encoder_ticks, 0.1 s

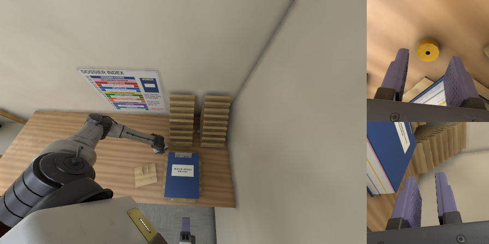R joints -49 10 -20 97 -30 38 -77, 103 -68 159, 77 63 -9, 7 6 100, 20. L joints 18 51 -75 92 38 -52 121, 285 328 42, 0 0 -100, 93 -37 0, 44. Torso joints 600. Base. Head 42 62. Camera 208 43 950, 35 31 -88, 67 -74 0
1485,2163,1821,3154,1709,2481,1175,20,2248,2633,1198,3096,2483,1457,3428,44,600,0,0,2048,2525,2753

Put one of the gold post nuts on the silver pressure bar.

1485,2163,1821,3154,1709,2481,1175,20,2245,2617,1195,3052,2489,1482,3402,44,600,0,0,2048,2525,2753
